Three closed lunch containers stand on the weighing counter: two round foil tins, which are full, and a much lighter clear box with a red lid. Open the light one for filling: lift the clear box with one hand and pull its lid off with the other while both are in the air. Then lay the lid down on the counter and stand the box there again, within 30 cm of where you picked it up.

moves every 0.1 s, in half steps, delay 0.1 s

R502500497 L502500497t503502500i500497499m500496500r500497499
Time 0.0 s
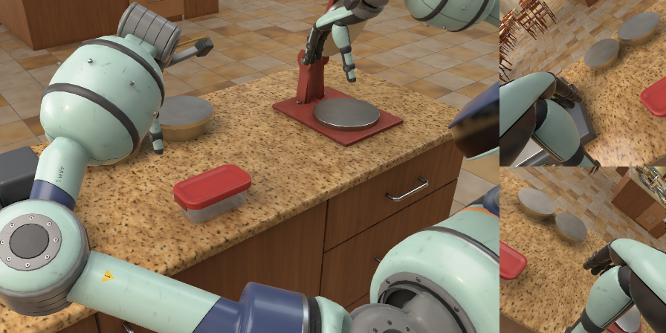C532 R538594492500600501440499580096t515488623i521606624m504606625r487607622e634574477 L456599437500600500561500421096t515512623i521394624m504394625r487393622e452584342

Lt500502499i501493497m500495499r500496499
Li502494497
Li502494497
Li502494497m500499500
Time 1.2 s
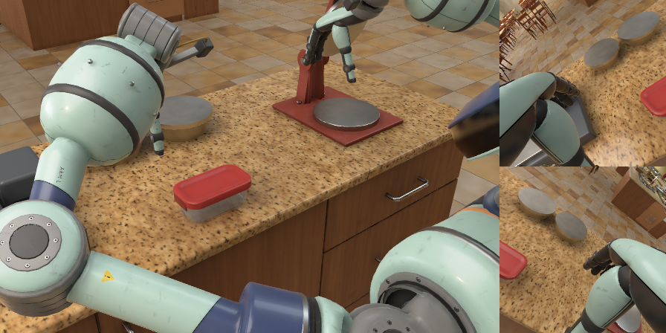C532 R538594492500600501440500580096t515488623i521606624m504606625r487607622e634574477 L456599437500600500561500421096t515514622i524382619m504388625r487389621e452584342

Li501494496
hold
L502498497i500494496
L504496495i500494496
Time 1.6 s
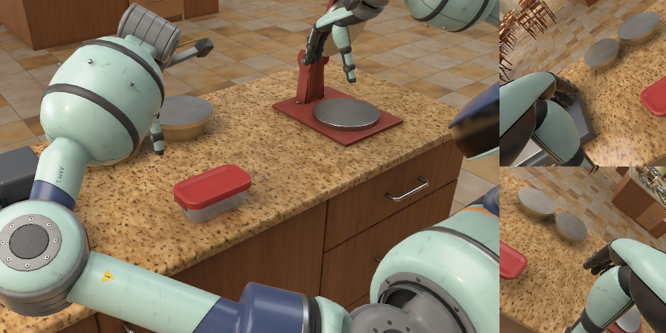C532 R538594492500600501440500580096t515488623i521606624m504606625r487607622e634574477 L456599437500600500561500421096t515514622i524379617m504388625r487389621e452584342

hold
L504496495i501494496
Li501494496
Li501494496
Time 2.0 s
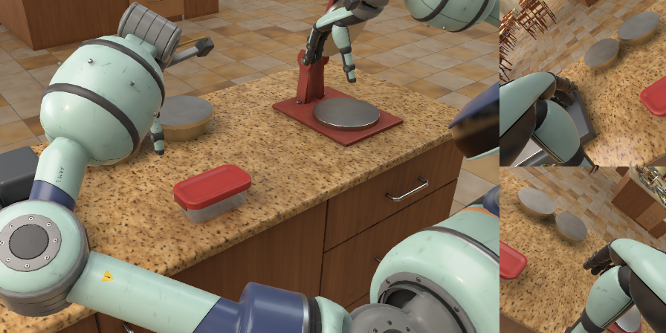C532 R539594492500600501440500580096t515488623i521606624m504606625r487607622e634574477 L456599437500600500561500421096t515514622i525374614m504388625r487389621e452584342

Li500495495
Rt500496499i500505498m500502499r500501500 Li500495495
Rt500488495i500514493m500509495r500506497 Li500495495
Rt499482489i500517489m500513491r500514492
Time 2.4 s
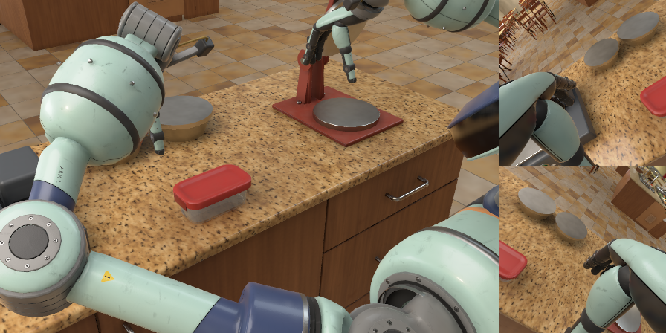C532 R538594492500600501440500580096t515486622i521609623m504608625r487607622e634574477 L456599437500600500561500421096t515514622i525370611m504388625r487389621e452584342

Rt500481486i500515488m500520485r500516489 Li501495495
Rt501487488i500512488r500516487 Li501495495
Ri500508492m500510492 Li501495495
Rt500498497r500507494 Li501495495
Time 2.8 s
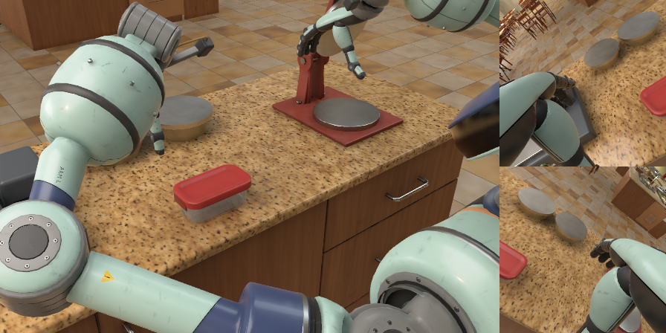C532 R538594492500600501440500580096t515465608i521627609m504628610r487626608e634574477 L456599437500600500561500421096t515514622i525368609m504388625r487389621e452584342

Li500495495
R500498497t500502502i500499502m500498502r500498502 L501502498501500498500i500495495
R493504499t500505506i500495505m500494506r500493506 L499510504507500495500i500495495
R483510502499500502500t500508508i500491508m500491508r500490508 L496522512511500489500i501495495
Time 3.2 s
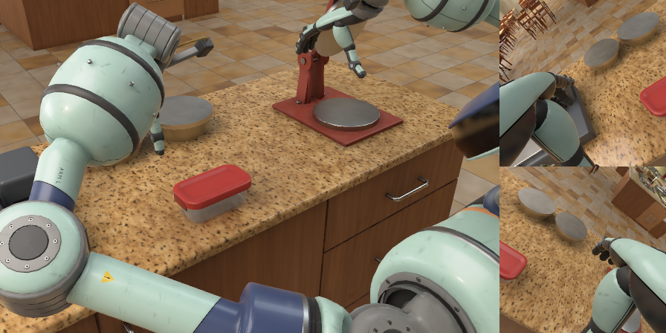C532 R538594492500600501440500580096t515465607i521629608m504629609r487629606e633574477 L456600437501600501561500421096t515514622i525365607m504388625r487389621e452584341

R472516503t500510508i500489508m500490508r500489508 L491538518518500481500i501495495
R465518506499500502500t500509506i500493505m500494504r500495504 L487550523521500476500i501495495
R459522506498500503500t500505503r500496503 L487554526525500474500i500495495
R459522506t500501500i500495502m500498500 L489556527527500473500i500495495
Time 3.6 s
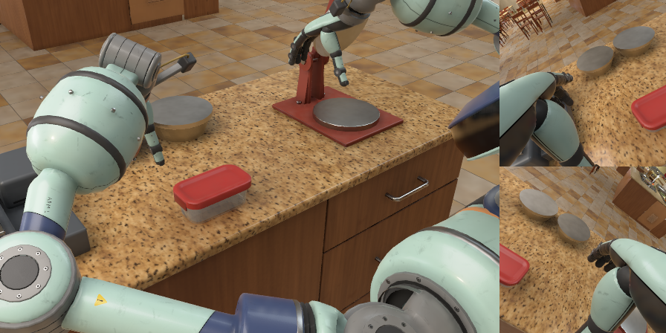C532 R532598494499600499440500580096t515476617i521618617m504619618r487618615e629575478 L454608442514598514561502421096t515514622i526360602m504388625r487389621e449591339

R461522508499500504500t500493495i500498501m500498501 L490556525527502473500
R461522505t500497498i500499501m500498502 L492556527525502474500
R462522506498500503500t500502501 L492558527525500474500i500501501
R459522506t500511505i500496501m500499500 L492558527527500473500
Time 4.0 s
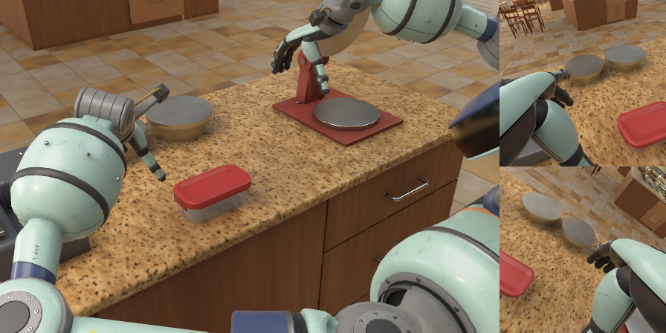C532 R523603496497600498440500580096t515473615i521616618m504617619r487617616e623577479 L452620449533589530561505421096t515514622i526357598m504388625r487389621e447602334

R460522509498500503500t500524508i500487504m500493501 L492560527527500473500
R459522506t500499500i500501500m500500501 L495560526525500471500
R462524506499500504500t500501500i500502500m500500501 L497562526525500471500
R462522506t500489496i500507497m500503499 L499560524525500474500
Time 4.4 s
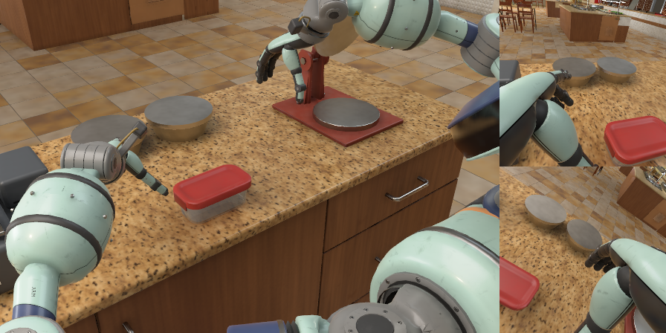C532 R514608498496600496440500580096t515485620i521611620m504614620r487617616e615579479 L451632456550574545562506422096t515514622i526358599m504388625r487389621e447613331

R461522508498500503500 L501560524525500474500
R459522506498500503500i500503499 L503562525527500473500
R459522506m500501500 L506564525527500473500
R462522506499500504500 L510562523525500474500
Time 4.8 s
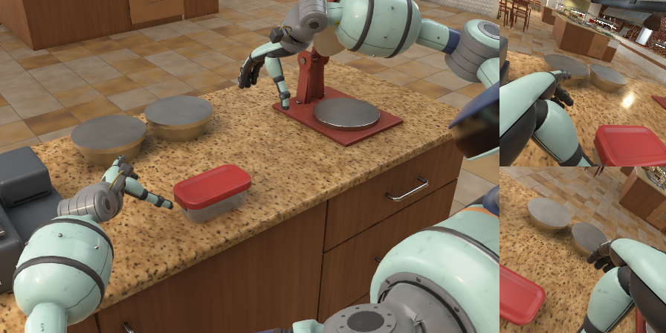C532 R505613500494600495440500580096t515478618i521616618m504616619r487617616e608581479 L451644462562554556562509422096t515514622i526358599m504388625r487389621e448625332

R466518504 L511554519521498476500
R472516503 L513546513519498479500
R479512501499500502500 L514536508515500484500
R486508499 L512526504511500489500
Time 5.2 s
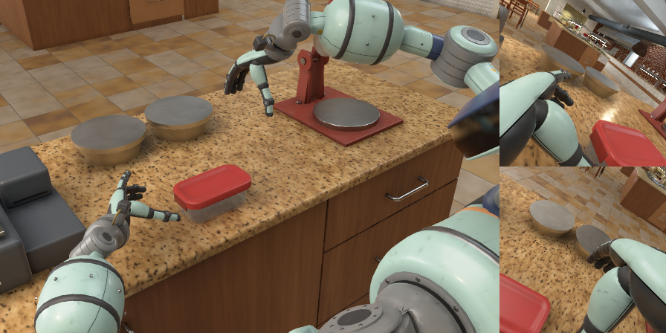C532 R498617501492600494440500580096t515478617i521616618m504617619r487617616e602584478 L453655466569534563564510424096t515514622i526358599m504388625r487389621e453642335

R494504498 L508512503
hold
R502498497
L504496495500500500500
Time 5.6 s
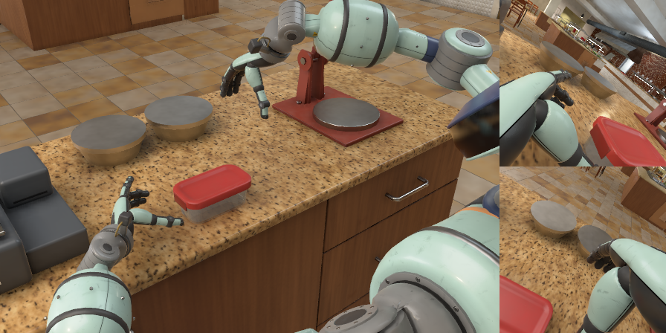C532 R496618502492599494440500580096t515478617i521616618m504617619r487617616e600585478 L454657467571529564565510424096t515514622i526358599m504388625r487389621e456649336

L504498498
L515510507e515522532
L531522519e522534543
L547530531
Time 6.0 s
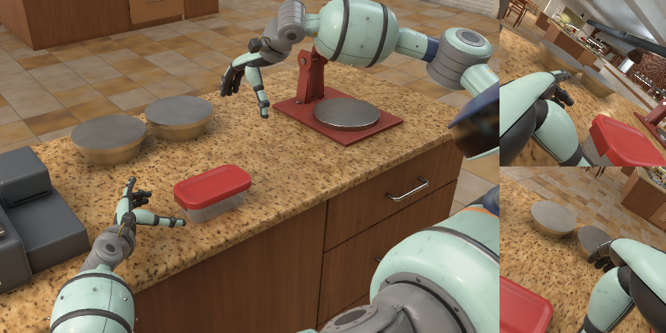C532 R496618501492599494440500580096t515478617i521616618m504617619r487617616e600584478 L456659468571529564564510424096t515514622i526358599m504388625r487389621e456650337

L554528538
L559522538
L554516535
L548508530
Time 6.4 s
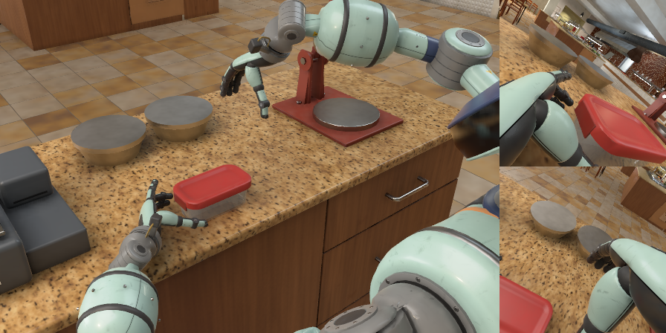C532 R496618502492599494440500580096t515478617i521616618m504617619r487617616e600585478 L466665476571529564564510424096t515514622i526358599m504388625r487389621e459654343

L538502522
L527498514
L517496508
hold
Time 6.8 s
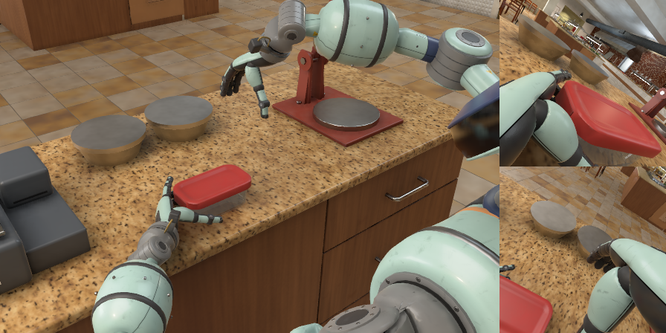C532 R496618502492599494440500580096t515478617i521616618m504617619r487617616e600585478 L473667481571529564564510424096t515514622i526358599m504388625r487389621e460652348

L506494499502502501500
hold
L505496497500500500500
hold
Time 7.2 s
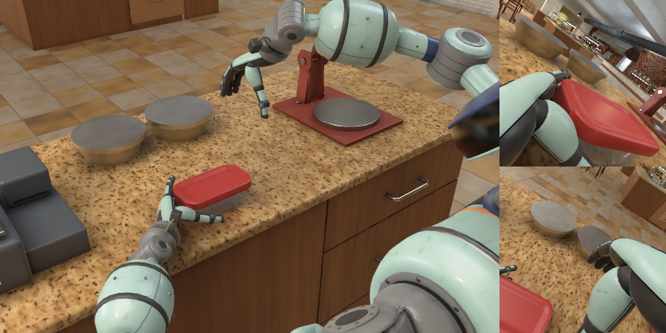C532 R496618502492599494440500580096t515478617i521616618m504617619r487617616e600585478 L473667482572529564564511424096t515514622i526358599m504388625r487389621e461654349

hold
Lt500505498m500510501r500507501
Lt500493502m500516502r500514503
Lt498488502m500516502r498516503
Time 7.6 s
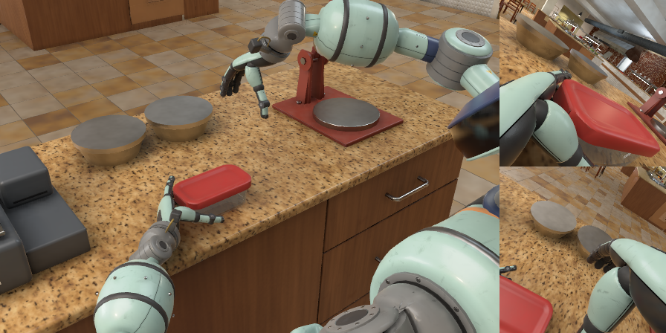C532 R496618502492599494440500580096t515478617i521616618m504617619r487617616e600585478 L473667482571529564564511424096t515516621i526358599m504394625r487394621e460653349

Lt497478504m500516500r499516502
Lt498472504m500503499r500516501
Lt499476503m500513499r501515500
Lt500475501m500514499r500515499
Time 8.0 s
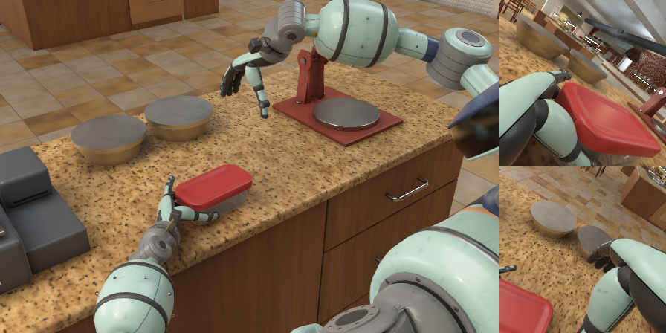C532 R496618502492599494440500580096t515478617i521616618m504617619r487617616e600585478 L473667482571529564564511424096t513494626i526358599m504407626r487411624e460653349

Lt498469499
Lt494468498m500515498
Lt490468497
Lt489467496
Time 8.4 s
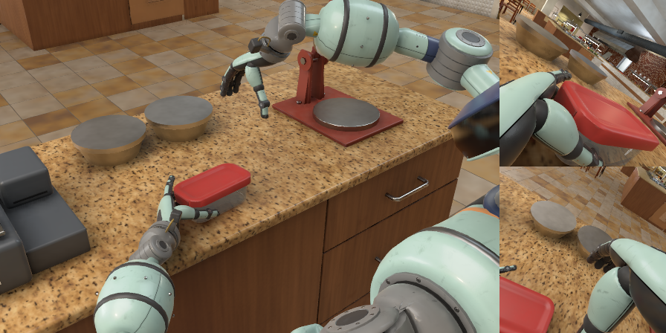C532 R496618501492599494440500580096t515478617i521616618m504617619r487617616e600585478 L473666482571529564564511424095t514492627i526358599m502406626r485411624e460653349

hold
R500500497 L504496498
R488504486 L504484498
R473508473 L504468498
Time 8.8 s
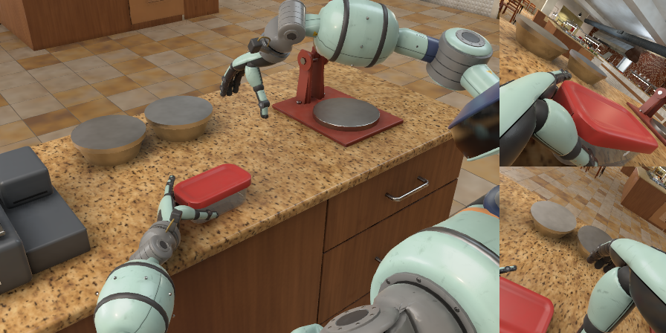C532 R496618501492599494440500580096t515478617i521616618m504617619r487617616e599585478 L473666481571529564564511424094t509490627i526358599m502405626r485408624e460653348

R454518459 L504442498
R441526449 L505420497
R443532450 L505414497
R452532457 L508422496
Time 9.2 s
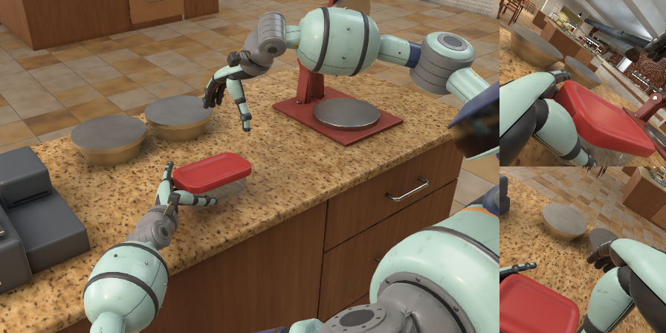C532 R485622493492599494439500580096t515478617i521616618m504617619r487617616e591585475 L473655482571529564564511424094t507490627i526358599m501404626r484408624e455644348

R468530470 L511440496500502500500
R480524480 L511454496
R491512488 L511474496
hold
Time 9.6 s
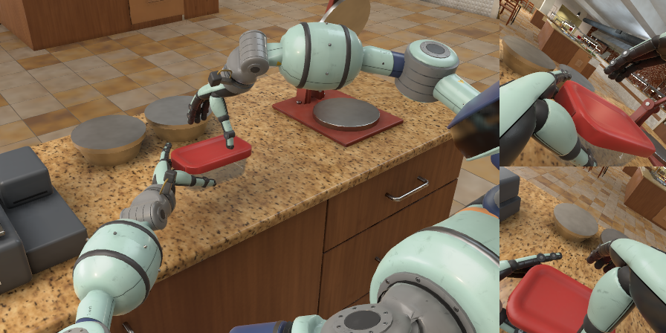C532 R479628488492599494439500580096t515478617i521616618m504617619r487616616e583588472 L473644482572529563563510423094t507490627i526358599m501404626r484408624e452635348

hold
hold
hold
hold
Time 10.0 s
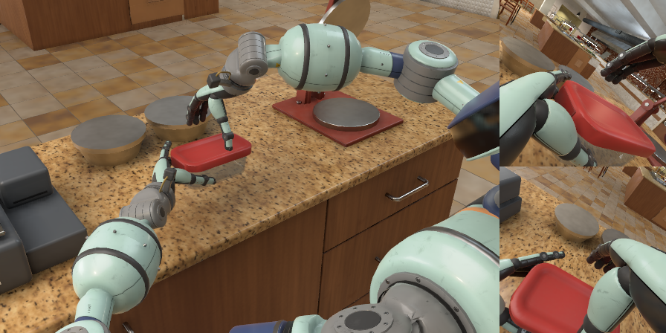C532 R478629488492599494440500580096t515478617i521616618m504617619r487616616e583588471 L473644482572529563563510423094t507490627i526358599m501404626r484408624e452634348

R504498495
R507496495 L510494497
R507496495 Le507506521
hold
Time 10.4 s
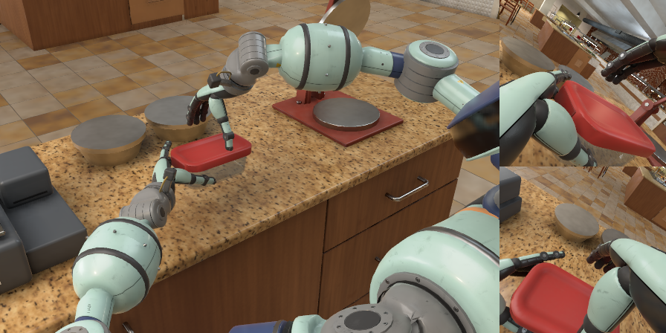C532 R479628488492599494440500580096t515478617i521616618m504617619r487616616e583588472 L473644482572529563563510423094t507490627i526358599m501404626r484408624e452634348

L508494496
hold
R501508496499500502500t500503502i500496503m500497502r500497502 L508496496
R500524497495498503500t500505503i500495503m500495503r500495503
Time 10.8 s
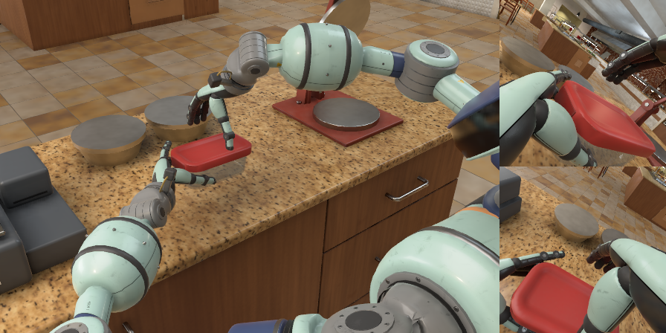C532 R479628487492599494440500580096t515478618i521616618m504617619r487616616e583588472 L473644482572529563563510423094t507490627i526358599m501404626r484408624e452633349

R500538497493496505500t500502501i500497501m500499500
R500544497495496503500t500512503i500492502m500497500r500498501
R500538497498496503500t500499499i500499500m500498501
R501526496t500499500i500500501m500500501
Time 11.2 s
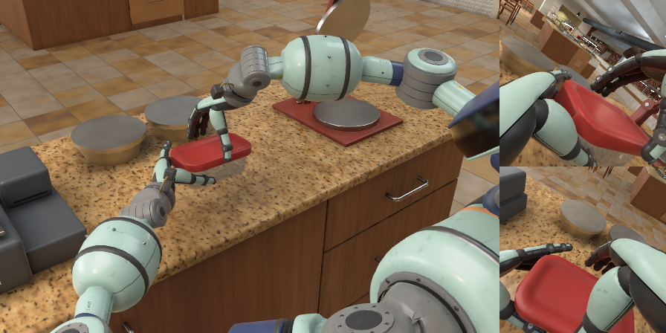C532 R478636487489599490438501578096t515486621i521608622m504612621r487612619e584592473 L473644482572529563563510423094t507490627i526358599m501404626r484408624e452633349

R504512495t500509502i500494502m500497501
R504504495t500498499i500501499m500500501
Rt500497499i500503499m500500501
Ri500505499
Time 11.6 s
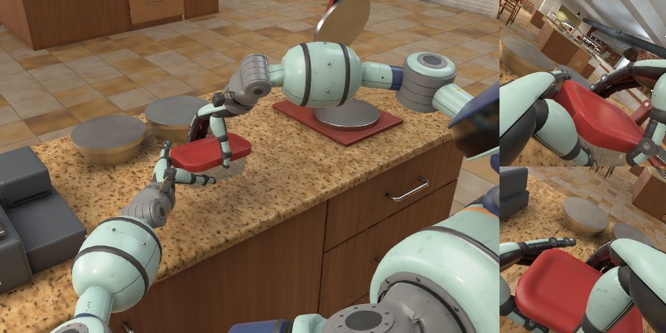C532 R478639487489599489437501578096t515487621i521608622m504611622r487612619e585594474 L473644482572529563563510423094t507490627i526358599m501404626r484408624e452633349

hold
Rt500501501i500498501m500496502r500498502
Rt500504503i500494503m500493503r500494503
Rt500508504i500492504m500490502r500491502
Rt500510503i500490503m500489501r500489501
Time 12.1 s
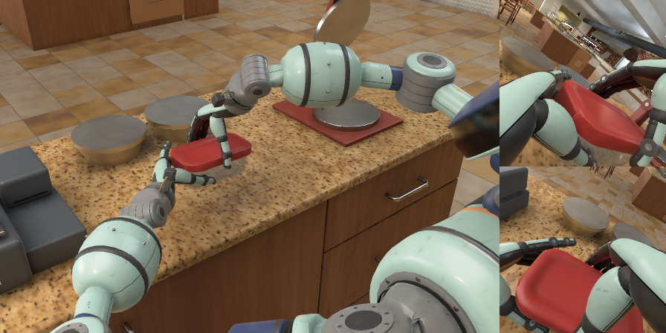C532 R478639487489599489437501578096t515484621i521609623m504608625r488609620e585594474 L473644482572529563563510423094t507490627i526358599m501404626r484408624e452633349

Rt500511502i500499500m500489500r500490500
Rt500503501i500499500m500499500r500497500
Rt500517504i500492503m500495501r500497501
Rt501532504i500482505m500491501r500496501
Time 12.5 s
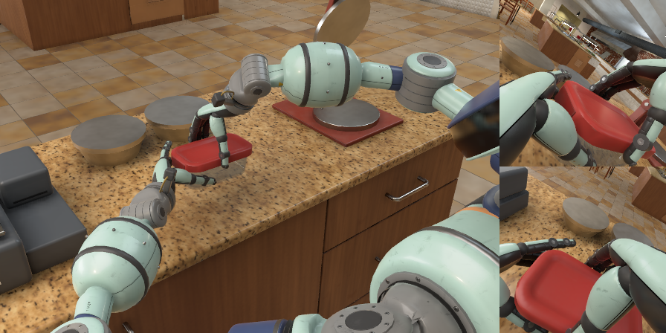C532 R478639487489599490437501578096t515490623i521605624m504601625r487601621e585594474 L473644482572529563563510423094t506490627i526358599m501404626r484408624e452633349

R502496497t501539503i500479505m500488501r500493501
R504494498t501541503i499476505m500485500
R504488498t500540502i499476504
R505482497r501493501
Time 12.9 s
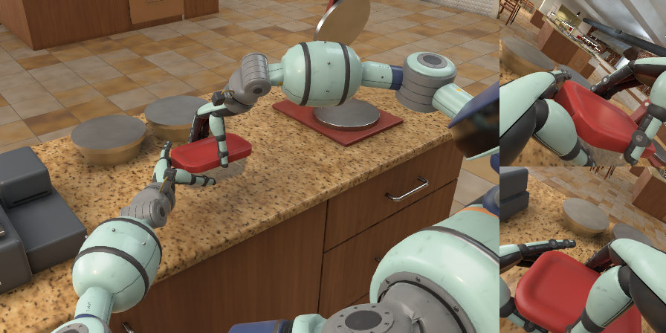C532 R478638487489599489437501578096t515491624i521605625m504601626r487601621e585594474 L473644482572529563563510423094t506490626i526358599m501404626r484408624e452633349

R505474497
R504462498
R504460498
R504460498
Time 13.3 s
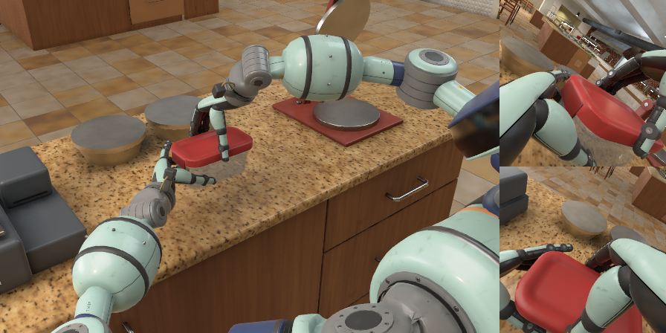C532 R478634487489599489437501578095t515491624i521602625m503601626r487601621e585592474 L473644482572529563563510423094t506490627i526358599m502404626r484408624e452633349

R504468498
hold
hold
hold
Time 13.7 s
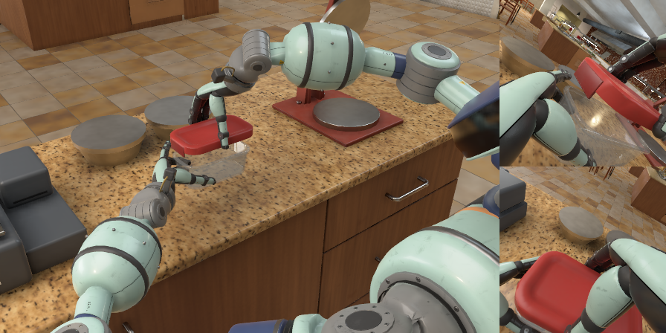C532 R478628488489599489437501578095t515491624i521602625m503601626r487601621e585589473 L473644482572529563563510423094t506490627i526358599m502404626r484408624e452633349

R502498497t499540502i499480504m501486500r501493501
R504498498 L508496496
R521496509 L508514496
R540494524 L508534496500498500500
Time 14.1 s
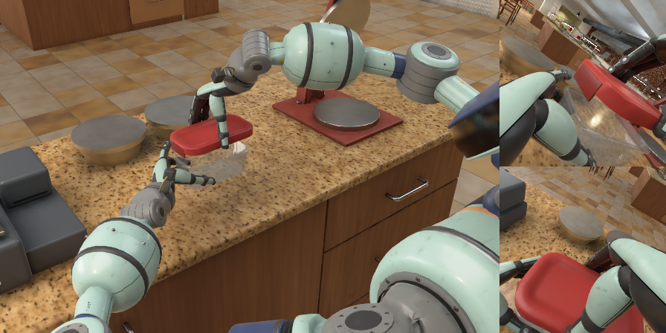C532 R478628488489599489437501578096t515491624i521604625m504601626r487601621e584589473 L473644482572529563563511423094t506490627i526358599m502404626r484408624e452633349

R562492541 L510540497
R576494552 L507528498
R582496557501500498500 L508514496
R584500555 L508502496
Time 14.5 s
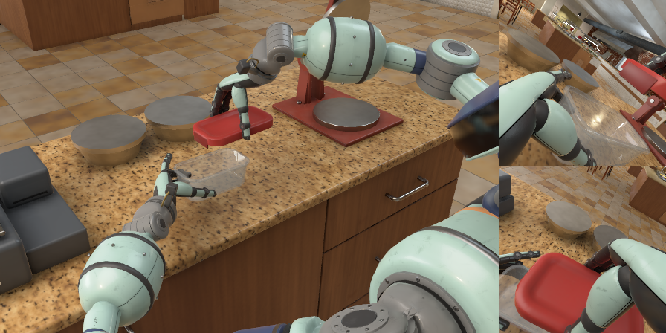C532 R491627498489599490437501578096t515491624i521604625m504601626r488601621e595590478 L473653482572529563564510424094t506490627i526358599m502404626r484408624e454639349

R582506554501502498500
R581516556
R575534551
R567552545501500498500
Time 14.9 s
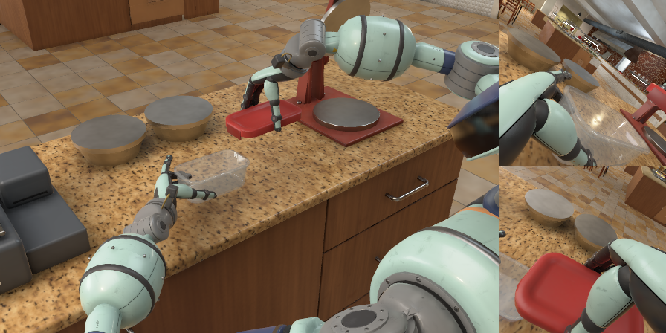C532 R507630510489599491438501578096t515491624i521604625m504601626r488601621e611592482 L473653482572528563564510423094t506490627i526358599m502404626r484408624e454641349

R548572533e524538509
R532586520501500498500
R518594509
R510596503
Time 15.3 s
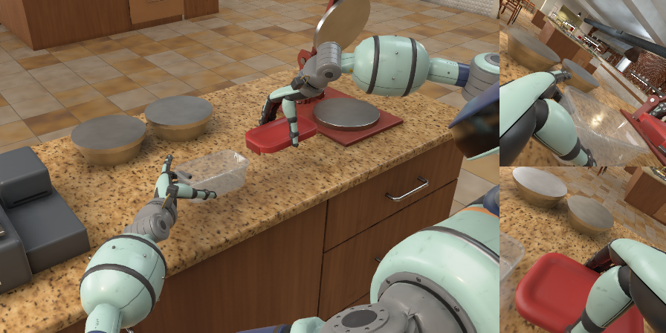C532 R516645517490599491438501578096t515491624i521604625m504601626r488601621e621599485 L473653482572528563564510423094t506490627i526358599m502404626r484408624e454641349

R506590499
R502580497
R501566496
R501552496
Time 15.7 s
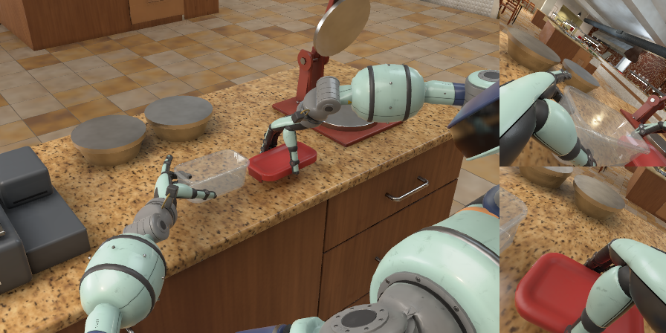C532 R517664517490599491438501578096t515491624i521604625m504601626r488601621e622607486 L473653482572529564564510423094t506490627i526358599m502404626r484408624e454640349

R501532496
R502518494t498540502m502486500r500492501
hold
hold
